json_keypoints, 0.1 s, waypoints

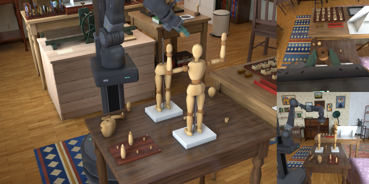R 514 274 1171, -18 68 -71, 97 26 0, 38. Base. Camera 1894 -256 1638, -87 19 -46, 24 97 -5
{"arm": {"points": [535.8, 192.8, 1256.7, 485.9, 266.7, 1171.3, 542.1, 281.8, 1171.4]}, "base": [0.0, 0.0, 0.000]}

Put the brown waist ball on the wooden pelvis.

{"arm": {"points": [525.0, 152.2, 1285.7, 476.2, 226.7, 1200.9, 528.4, 240.9, 1200.5]}, "base": [0.2, 0.5, 0.000]}
